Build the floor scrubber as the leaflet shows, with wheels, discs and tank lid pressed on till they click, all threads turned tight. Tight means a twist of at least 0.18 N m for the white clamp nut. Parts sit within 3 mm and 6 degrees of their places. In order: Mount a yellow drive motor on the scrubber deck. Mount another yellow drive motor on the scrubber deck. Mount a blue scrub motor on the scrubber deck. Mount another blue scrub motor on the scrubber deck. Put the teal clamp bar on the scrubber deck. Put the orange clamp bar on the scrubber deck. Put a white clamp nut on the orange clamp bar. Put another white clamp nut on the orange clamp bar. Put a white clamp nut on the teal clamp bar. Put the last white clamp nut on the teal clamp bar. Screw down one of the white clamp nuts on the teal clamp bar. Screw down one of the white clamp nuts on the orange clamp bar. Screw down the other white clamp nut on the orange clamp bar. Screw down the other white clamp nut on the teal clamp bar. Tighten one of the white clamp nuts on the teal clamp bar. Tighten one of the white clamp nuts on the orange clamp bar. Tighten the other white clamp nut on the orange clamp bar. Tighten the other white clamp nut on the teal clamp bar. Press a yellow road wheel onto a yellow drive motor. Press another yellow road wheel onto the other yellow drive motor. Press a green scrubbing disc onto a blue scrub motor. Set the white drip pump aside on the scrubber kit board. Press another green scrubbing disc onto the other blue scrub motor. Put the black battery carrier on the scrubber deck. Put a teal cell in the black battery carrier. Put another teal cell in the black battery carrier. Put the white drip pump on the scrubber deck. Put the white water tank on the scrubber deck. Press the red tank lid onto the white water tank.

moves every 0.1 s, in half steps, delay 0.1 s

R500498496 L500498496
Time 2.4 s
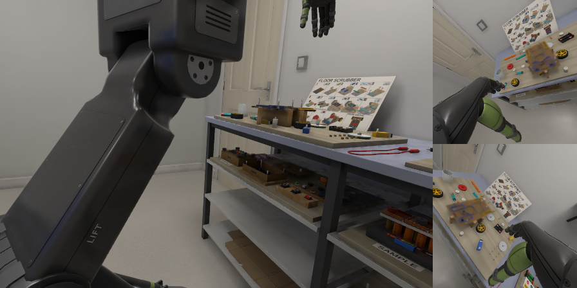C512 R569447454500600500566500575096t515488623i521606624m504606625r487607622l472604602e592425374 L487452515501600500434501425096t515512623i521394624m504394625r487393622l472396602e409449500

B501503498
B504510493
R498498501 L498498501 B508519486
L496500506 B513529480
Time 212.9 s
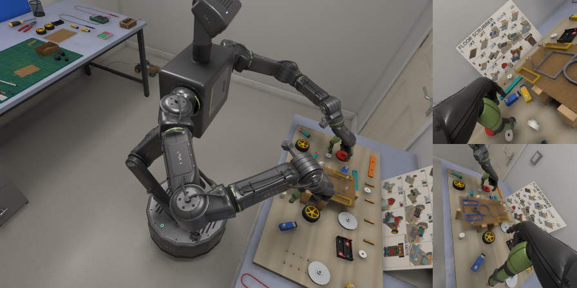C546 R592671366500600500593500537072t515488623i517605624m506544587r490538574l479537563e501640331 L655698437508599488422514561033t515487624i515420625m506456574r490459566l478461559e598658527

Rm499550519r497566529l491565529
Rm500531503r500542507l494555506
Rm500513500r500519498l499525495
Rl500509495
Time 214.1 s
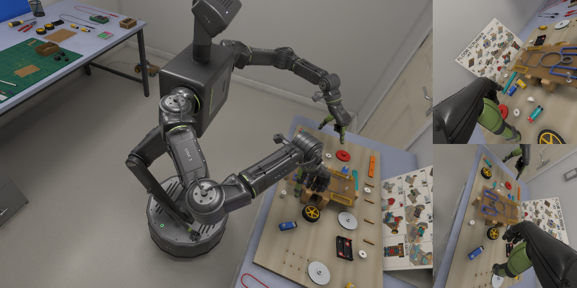C546 R591671372501594465576522561056t515509625i521578626m504582626r487583622l472578609e511636334 L644682455504600493441507580069t515512623i515399625m506456574r490459566l478461559e594649545

R488506534456454505500t500510500i500496500m500494500r500495500 L459438559507530504500
R488508534456454505500t500503499i500496499r500495500e538482520 L467452546508524502500
R486510533457452504500t501520495i500487497m500494498e535480521 L478468531506516502500
R486512533459452504500t500505499i500497499m500498499 L490484514e499488504
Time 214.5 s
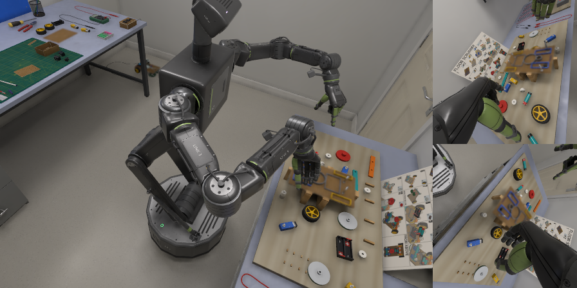C546 R589672379515577438551548572036t515520625i521571625m504572626r487573622l472573609e519633338 L636670468501600499460501592070t515512623i515399625m506456574r490459566l478461559e590643553

R486516533459452504500t501519495i500492498m500494498 Le499494502
R484518533460452502500t499493502i500507502m500502501
R484522533458452500500
R484522533458452500500
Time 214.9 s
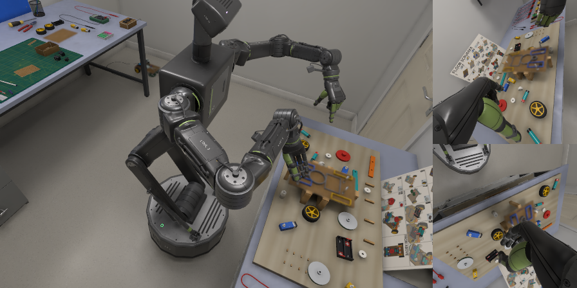C546 R588675386539556427523571566016t516534622i521563624m504567624r487571622l472573609e526630342 L635668470500600500463500593069t515512623i515399625m506456574r490459566l478461559e589641554

R481526534458452500500
R481530534457452497500
R483536535457454497500
R483542536457454497500
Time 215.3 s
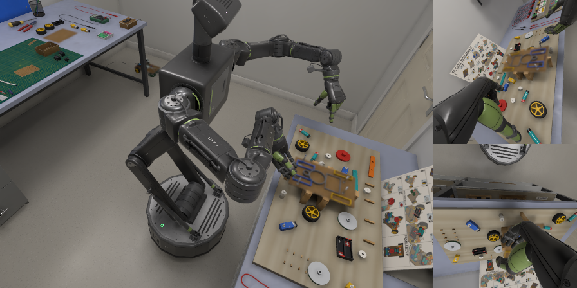C546 R585680393565531431504589545032t515524624i521570626m504570625r487571622l472573609e533631347 L635668470500600500463500593069t515512623i515399625m506456574r490459566l478461559e590641554

R482546538456454495500
R481552540456456493500
R487556536463464493500
R499556525475478494500
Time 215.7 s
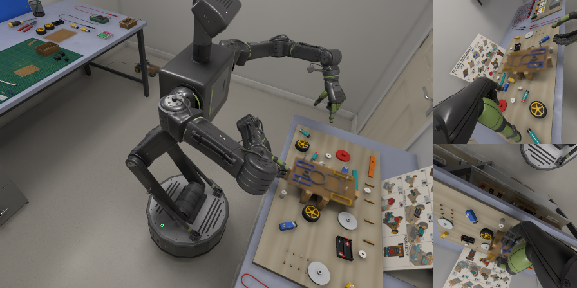C546 R583689403587508451497599513032t515524624i521570626m504570625r487571622l472573609e542635356 L635668470500600500463500593069t515512623i515399625m506456574r490459566l478461559e590641554

R507554512487488496500
R510550503
R509538499
R502518499
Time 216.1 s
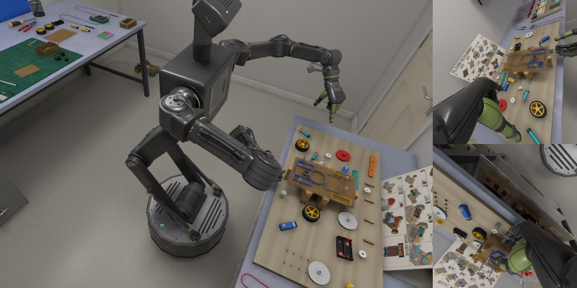C546 R584701407592499461500600499032t515524624i521570626m504570625r487571622l472573609e547643363 L635668470500600500463500593069t515512623i515399625m506456574r490459566l478461559e590641554

hold
R498498499
hold
hold
hold
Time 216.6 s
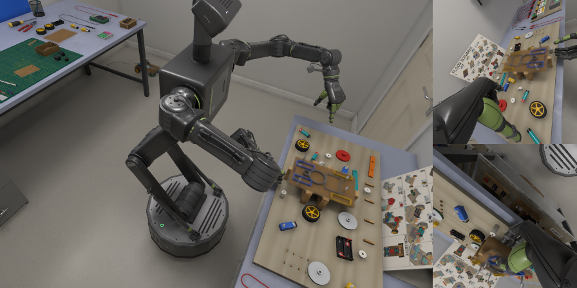C546 R585703407592500461500600500032t515524624i521570626m504570625r487571622l472573609e547644363 L635668470500600500463500593069t515512623i515399625m506456574r490459566l478461559e590641554

R497498497 L497498497
hold
L495498496
hold
hold
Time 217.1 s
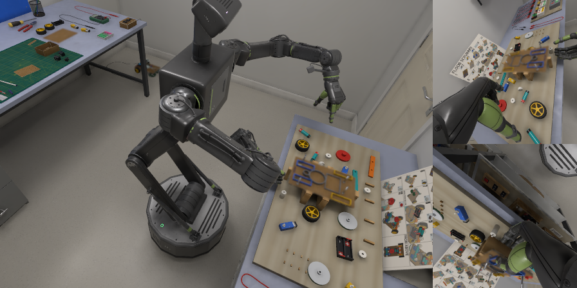C546 R585703407592500461500600500032t515524624i521570626m504570625r487571622l472573609e547644363 L634668470500600500463500593069t515512623i515399625m506456574r490459566l478461559e590641554

hold
R501498496
R504498493e501488498
R507498492
R509498492
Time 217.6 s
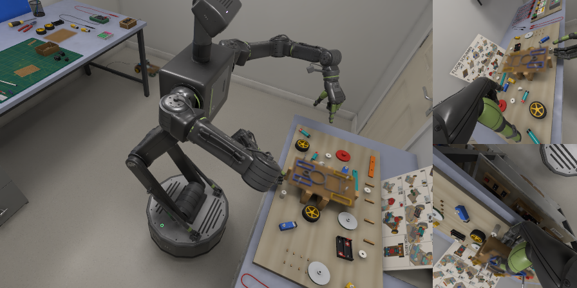C546 R586703406592500461500600500032t515524624i521570626m504570625r487571622l472573609e547643363 L634668470500600500463500593069t515512623i515399625m506456574r490459566l478461559e590641554

R507498492500498500500 L498498499
R506498494
R506498494
R508498494
